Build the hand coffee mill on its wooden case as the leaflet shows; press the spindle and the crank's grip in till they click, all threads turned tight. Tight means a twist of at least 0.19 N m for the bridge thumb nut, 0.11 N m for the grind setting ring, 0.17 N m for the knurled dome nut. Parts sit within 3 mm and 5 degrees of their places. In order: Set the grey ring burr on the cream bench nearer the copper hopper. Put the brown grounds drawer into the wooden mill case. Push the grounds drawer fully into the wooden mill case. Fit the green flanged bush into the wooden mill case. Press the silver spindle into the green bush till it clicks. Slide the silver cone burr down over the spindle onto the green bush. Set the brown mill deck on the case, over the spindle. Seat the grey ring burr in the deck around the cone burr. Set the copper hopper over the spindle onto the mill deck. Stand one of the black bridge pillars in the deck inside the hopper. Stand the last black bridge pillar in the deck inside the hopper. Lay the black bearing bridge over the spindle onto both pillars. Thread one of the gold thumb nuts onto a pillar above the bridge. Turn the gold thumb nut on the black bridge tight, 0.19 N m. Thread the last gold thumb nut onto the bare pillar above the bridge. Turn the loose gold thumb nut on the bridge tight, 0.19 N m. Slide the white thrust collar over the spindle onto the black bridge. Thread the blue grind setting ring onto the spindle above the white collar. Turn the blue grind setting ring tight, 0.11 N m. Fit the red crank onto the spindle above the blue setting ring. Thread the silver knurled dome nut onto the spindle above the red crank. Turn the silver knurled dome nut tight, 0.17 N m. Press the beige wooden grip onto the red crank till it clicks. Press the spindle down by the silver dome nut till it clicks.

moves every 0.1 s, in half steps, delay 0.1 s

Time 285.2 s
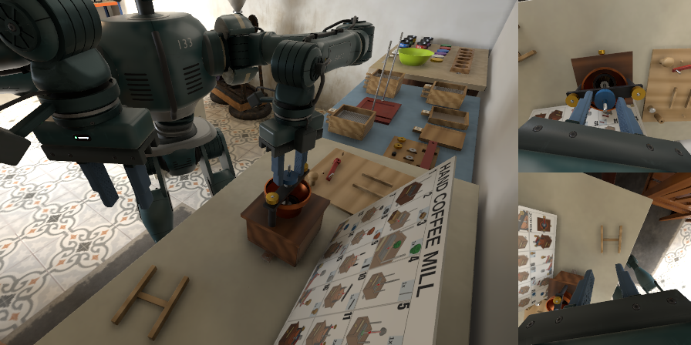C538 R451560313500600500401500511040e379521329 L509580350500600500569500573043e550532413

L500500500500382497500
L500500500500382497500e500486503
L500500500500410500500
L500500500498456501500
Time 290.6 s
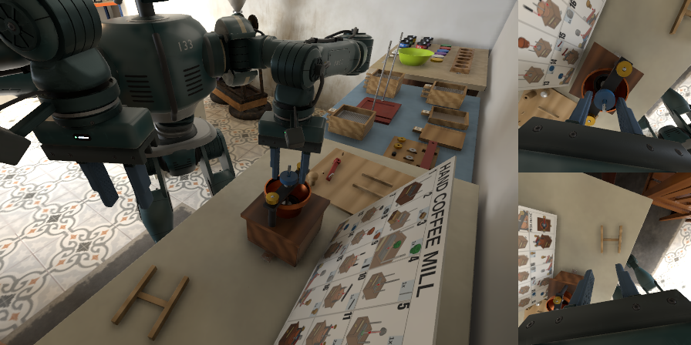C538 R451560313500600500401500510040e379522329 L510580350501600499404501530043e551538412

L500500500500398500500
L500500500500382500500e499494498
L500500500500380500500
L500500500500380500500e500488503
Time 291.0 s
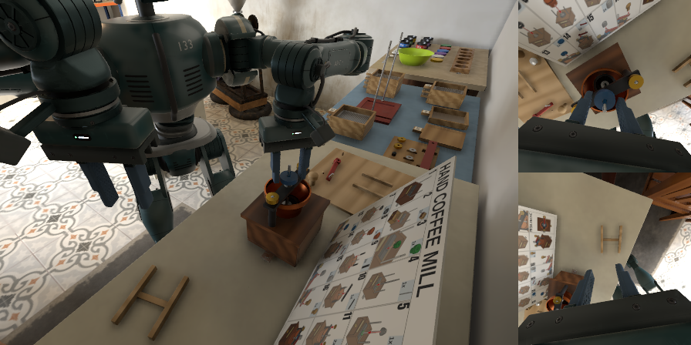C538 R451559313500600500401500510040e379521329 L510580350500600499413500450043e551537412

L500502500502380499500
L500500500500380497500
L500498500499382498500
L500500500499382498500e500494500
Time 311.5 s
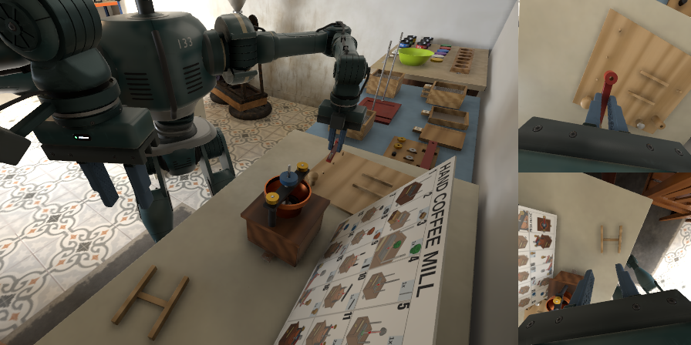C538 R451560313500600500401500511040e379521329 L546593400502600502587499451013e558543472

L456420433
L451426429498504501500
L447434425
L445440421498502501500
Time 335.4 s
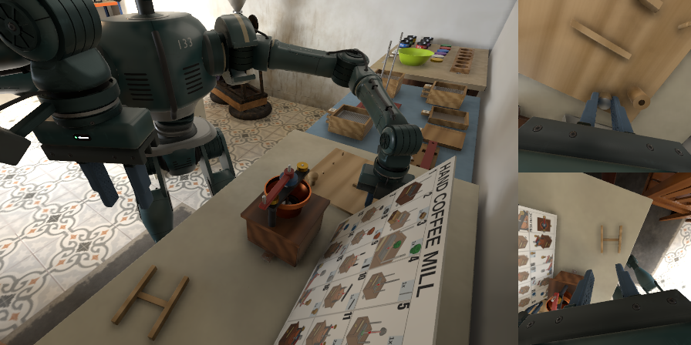C538 R451560313500600500401500511040e379521329 L567620362500600500590500456023e559553436

L482440506500460500500
L467434512502432499500e505472514
L459432512502414499500
L454436511500408500500
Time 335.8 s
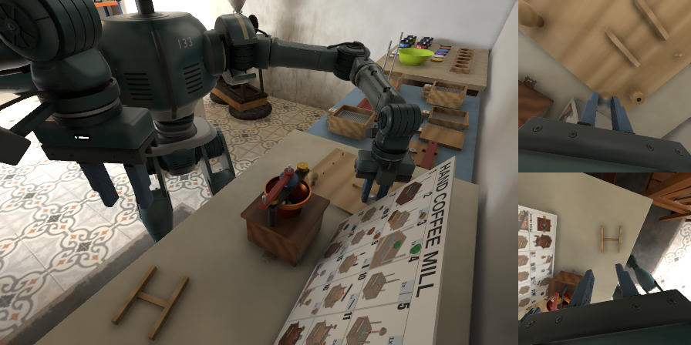C538 R451560313500600500401500510040e379521329 L560605364501600500600499505023e560548439

L453444510500404500500
L454446509501404502500
L455448506500402500500e502480499
L454450504500402500500
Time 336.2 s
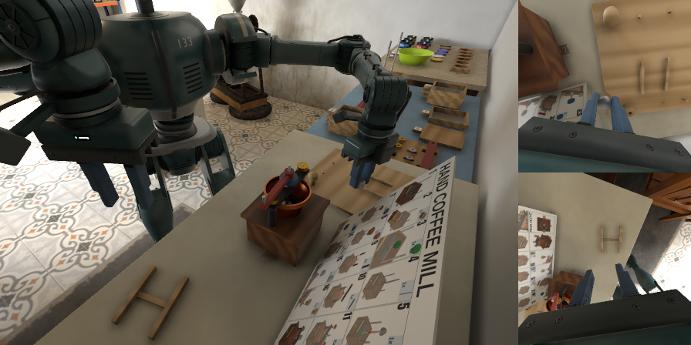C538 R451560313500600500401500511040e379521329 L552595366500600500580500560023e560545441

L451450504500404500500
L450448502500404500500
L444448501500402500500
L440446499500404500500
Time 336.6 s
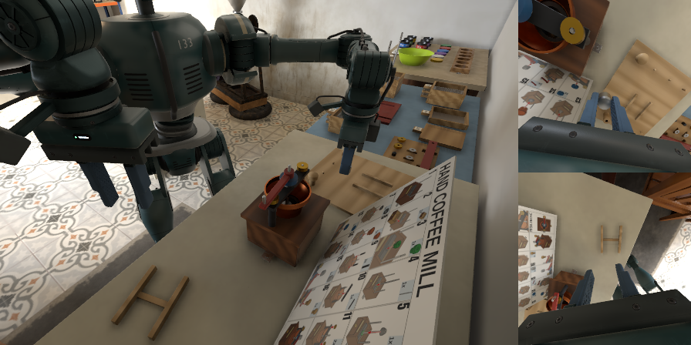C538 R451560313500600500401500511040e379521329 L541585367500600499523500597023e560542439

L432442495500418500500e493470470
L426436490500434500500e489466458
L419436480500462500500
L417444471501486502500
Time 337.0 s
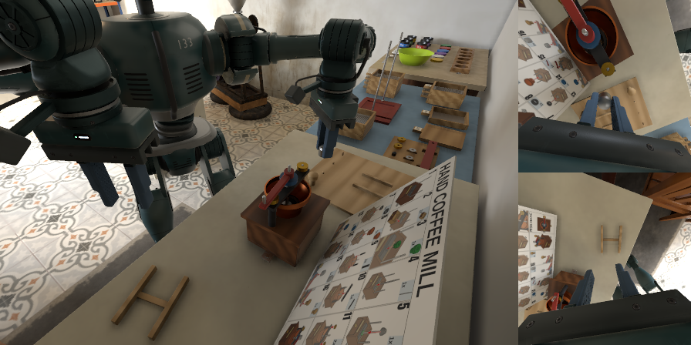C538 R451560313500600500401500510040e379521329 L526572365501600499477501597023e558536430

L426458457e471462430
L443474445e468460436
L468494446e473476450
L490508455
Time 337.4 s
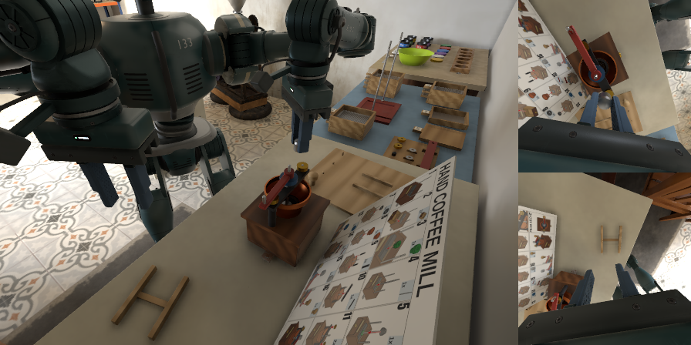C538 R451560313500600500401500511040e379521329 L513566354500600500476500597023e552529417

L502512472
L502506486
hold
hold
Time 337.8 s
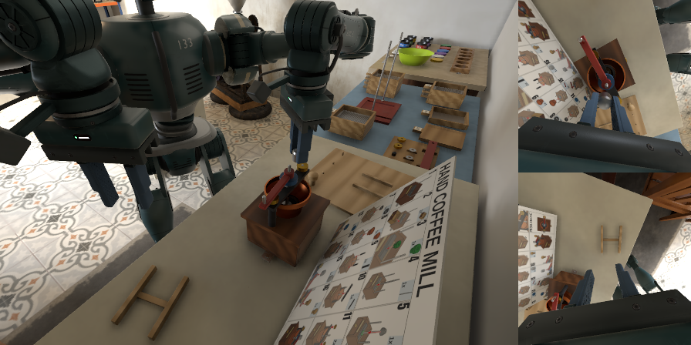C538 R451560313500600500401500510040e379521329 L514568351500600500476500597023e551530414

L500500500
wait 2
L497500500
L494502499
L492504499
L490504497
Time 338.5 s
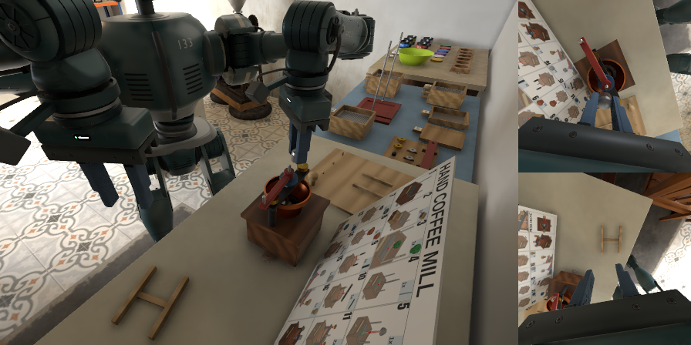C538 R451560313500600500401500511040e379521329 L513568351500600500476500597023e550530414

L490502497
L492502499
L490504500
L489504498
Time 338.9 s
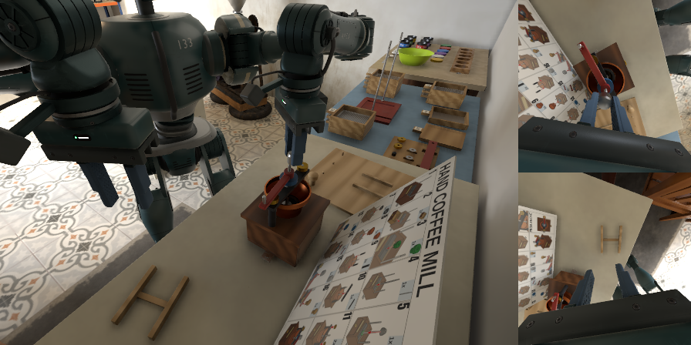C538 R451560313500600500401500511040e379521329 L511569350500600500476500597023e550530413

L492504499
L497508500
L500510500
L500510500
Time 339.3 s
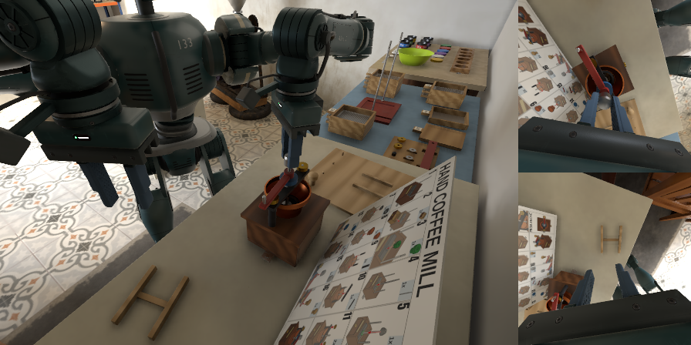C538 R451560313500600500401500511040e379521329 L510570350500600500476500597023e550531412

L500510500
L500510500
L500510500
L500508500
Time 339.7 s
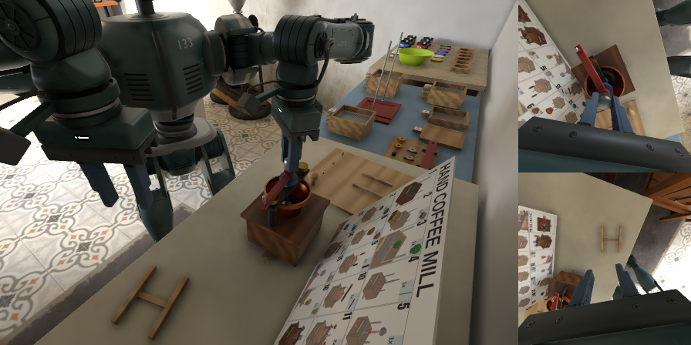C538 R451560313500600500401500511040e379521329 L510572350500600500476500597023e550532412

L500510500
L500510500
L500500500
hold
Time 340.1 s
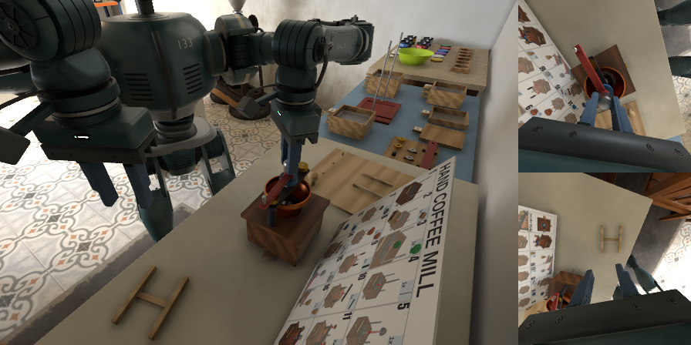C538 R451560313500600500401500511040e379521329 L509573350500600500476500597023e550532412

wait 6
L503500500
hold
hold
hold
L500504500500548500500
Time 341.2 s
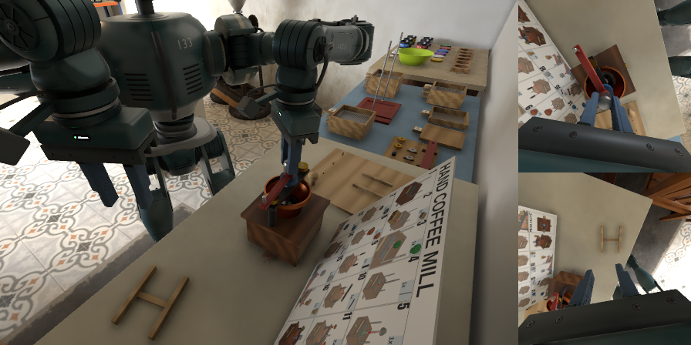C538 R451560313500600500401500511040e379521329 L509573350500600500476500597023e550532412

L500506500500598500500
L500506500500624500500
L500506500500624500500e501504502
L500506500500624500500
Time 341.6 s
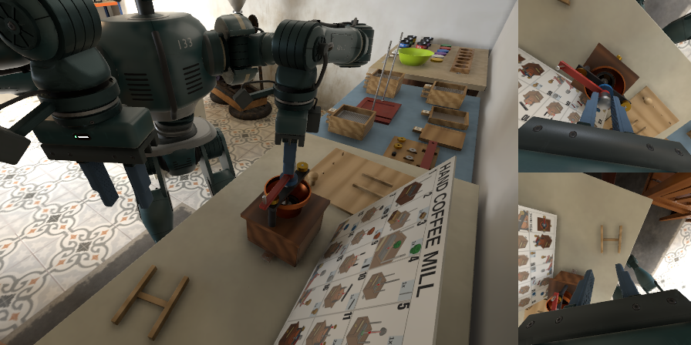C538 R451560313500600500401500510040e379521329 L509573350500600500540500592023e550534412

L500508500501616502500
L500506500501578502500
hold
hold
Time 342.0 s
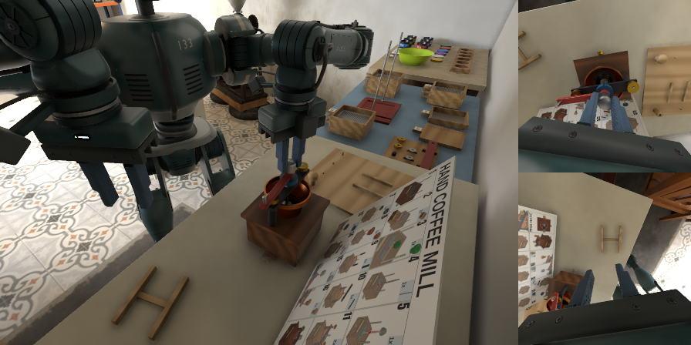C538 R451560313500600500401500511040e379522329 L510573350500600500588500548023e550535412

hold
L500506500501550502500
L500508500501598502500
L500508500501622502500e502504503
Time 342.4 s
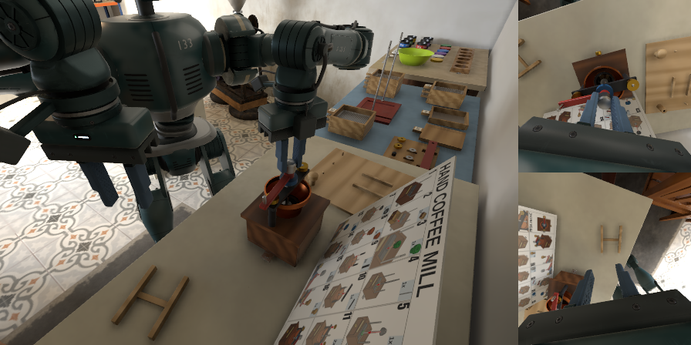C538 R451560313500600500401500511040e379522329 L510573350500600500596500527023e550536411

L500508500501624502500
L500508500501626502500
L500508500501626502500
L500508500501624502500
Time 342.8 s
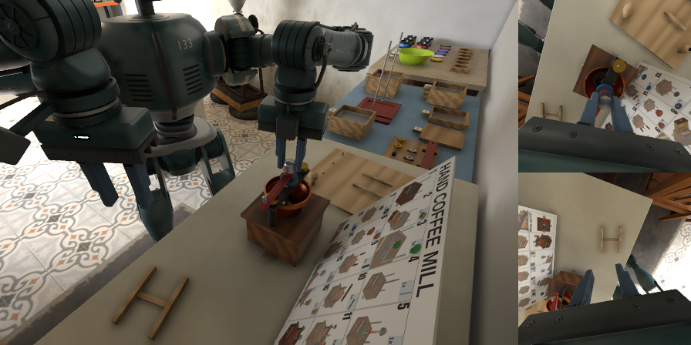C538 R451560313500600500401500511040e379522329 L510573350501600499582499443023e550537411

L500508500501624502500e501504502
L500508500501624502500
L500508500502624503500
L499508498501624502500e500508497
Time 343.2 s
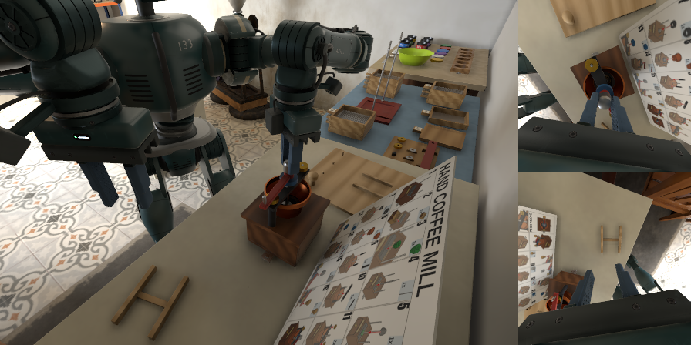C538 R451560313500600500401500511040e379522329 L510573350500600499509499400023e550538411

L500508500501624502500e500490500
L500508500501626502500e501482504
L500508500501624502500
L500508500500624500500
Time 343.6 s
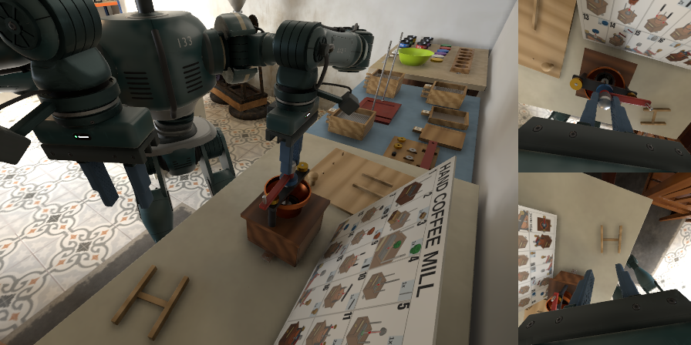C538 R451560313500600500401500511040e379521329 L510574350500600499429499430023e550536412

L498508501500624500500
L498508501500626500500
L498508501501618502500e500502500
L500508500501576502500
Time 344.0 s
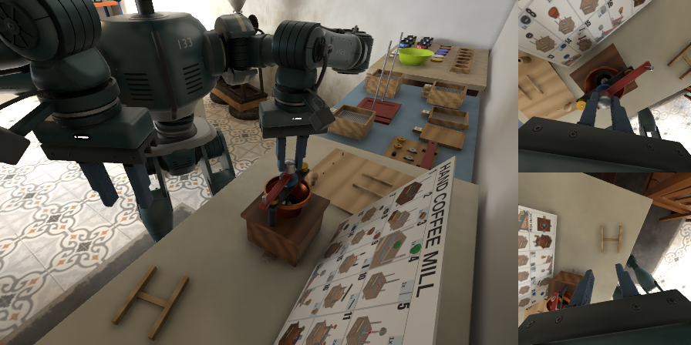C538 R451560313500600500401500511040e379521329 L510574350500600499400500509023e550537411

hold
hold
L498508501500502500500
hold
